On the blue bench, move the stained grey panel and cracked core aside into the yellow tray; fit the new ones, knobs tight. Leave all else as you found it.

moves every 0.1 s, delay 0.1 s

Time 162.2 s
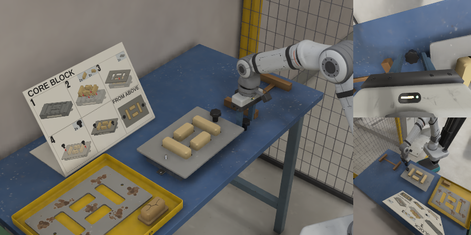C536 R561774615500600499426500433050e611672550

hold
hold
R500500500500500500460
R500500500500500500460
R500500500500500500460
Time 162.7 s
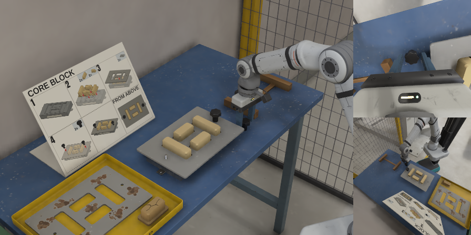C536 R560774615500600499426500433048e611672550

R500499500500500500460
R500499500500500500490
R500499500500500500490
R500492500500496500490
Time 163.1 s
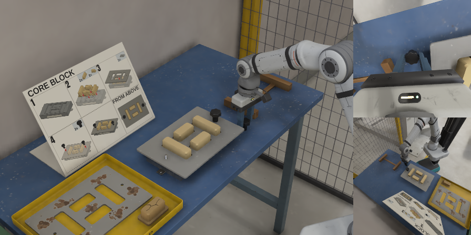C536 R560774615500600499426500433037e611672550

R500479500500488500500
R500466500500481500500
R500457500500475500500
R497455497500470500500
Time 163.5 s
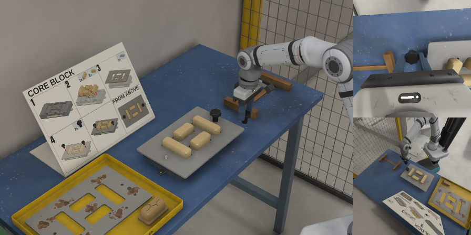C536 R560764615500600499441499420037e613670548

R490459492500466500500
R478471485500462500500
R465487475500457499500
R456498468500454499500
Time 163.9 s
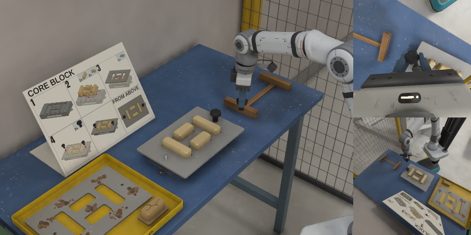C536 R554749611500600499489499401037e614667543

R453501466500453500500
R454501467500453501500
R454500467500453501500
R454500466500452500500
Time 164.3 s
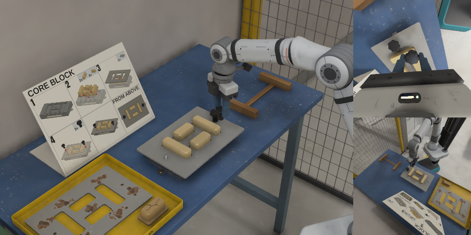C536 R535749596501600500555499417037e606669539

R454501466499452500500
R454500466499453500500
R454500467500453501500
R454500467500453501500
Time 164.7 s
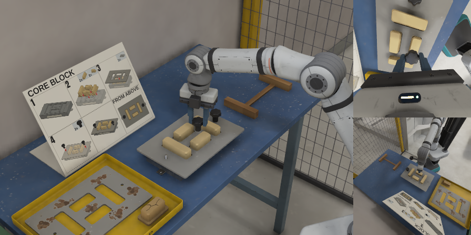C536 R518749583501600499593498464037e595673535

R454500467500453500500
R457504469500455500500
R464508473499459501500
R475514482499465501500
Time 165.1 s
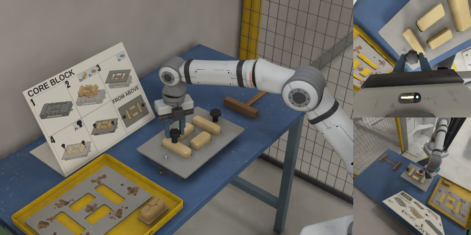C536 R499750569501600500595499531037e583681532

R487520491500473500500
R496519497500483500500
R500509499500493501500
hold
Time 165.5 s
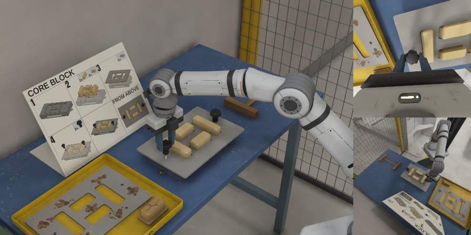C536 R492758564501600499574500567037e578686531

R500499500500500500500
hold
hold
R500502501
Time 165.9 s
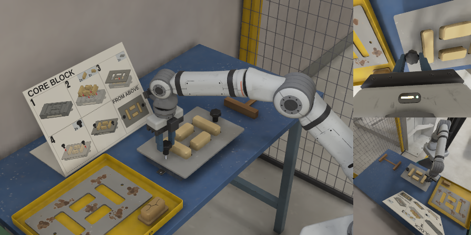C536 R492758564501600499574500568037e578685531

R500505501
R500507501
R500507500
R500506500
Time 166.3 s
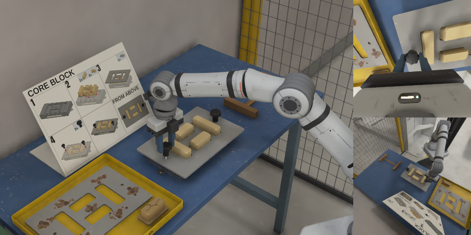C536 R492760564501600499574500568037e577686531

R500505500500504500500
R500503500500525500500
R500501500500547500500
R500501500500559500500
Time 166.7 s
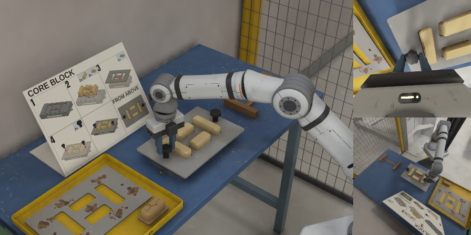C536 R492762564501600499588499548037e577686531

R500501500500561500500
R500501500500561500500
R501501500500561500500
R501501500500561500500
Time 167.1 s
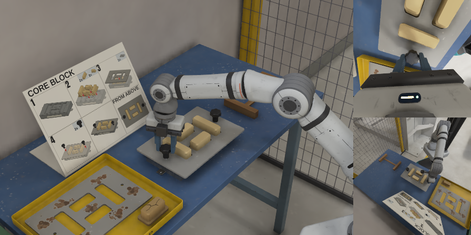C536 R492762564501600499593499462037e577686531

R501501500500561500500
R501501500500562500500
R501501500500562500500
R501501500500561500500
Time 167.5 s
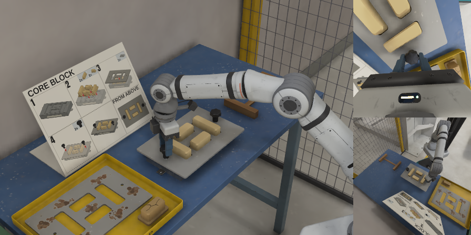C536 R492762564501600499528499404037e577686531

R500501500500561500500
R500501500500561500500
R500501500500561500500
R500501500500561500500
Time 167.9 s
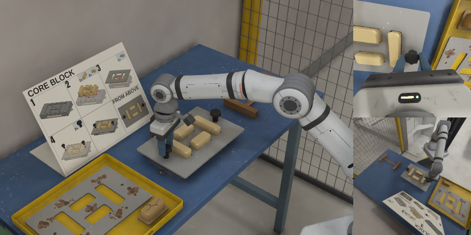C536 R492762564500600499442500418037e577686531

R500501500500561500500
R500501500500561500500
R500501500500562500500
R500501500500562500500
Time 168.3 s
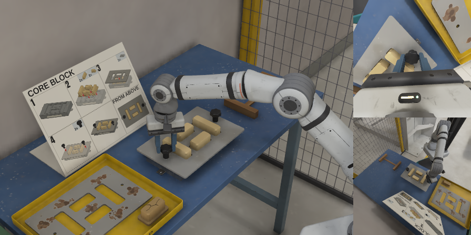C536 R492762564501600500400501494037e577686531

R500501500500561500500
R500501500500561500500
R500501500500561500500
R500501500500561500500
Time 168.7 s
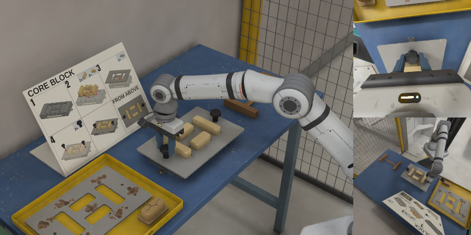C536 R492762564501600500425501567037e577686531

R500501500500557500500
R500501500500537500500
hold
hold
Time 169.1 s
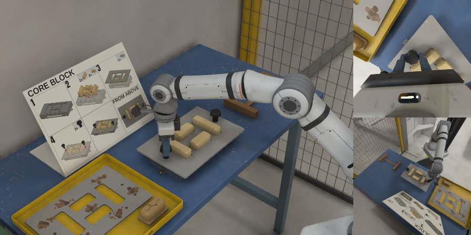C536 R492762564501600500493500600037e577686531

hold
R500501500500500500510
R500501500500500500509
hold
hold
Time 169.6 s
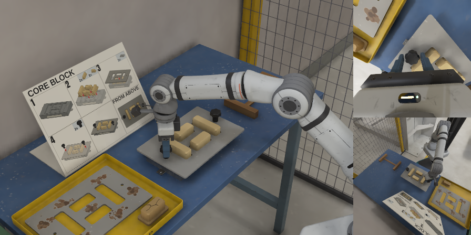C536 R492762564501600500494500600045e577686531

R500499500500486500500
R500499500500462500500
R500500500500445500500
R500500500500440500500
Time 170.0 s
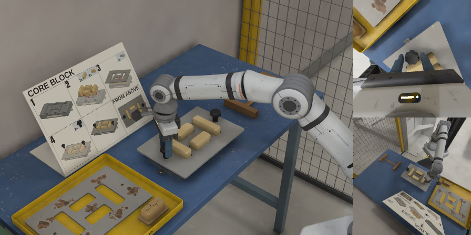C536 R492762564501600500459501591046e577686531

R500500500500439500500
R500499500500439500500
R500499500500439500500
R500499500500439500500
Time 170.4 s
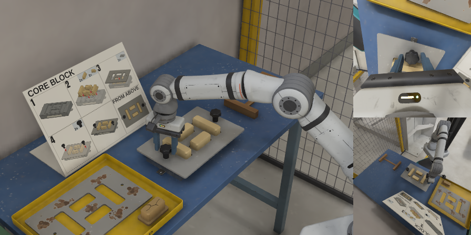C536 R492762564501600500403501525046e577686531

R501500500500439499500
R501500500500439499500
R500500499500439500500
R500500500499439500500
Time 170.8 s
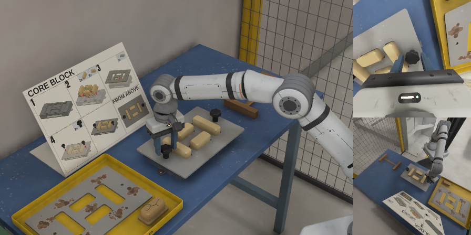C536 R492762564501600500420501440046e577686531

R500500500500439500500
R500500500500439500500
R500499499500439500500
R500499500500439500500
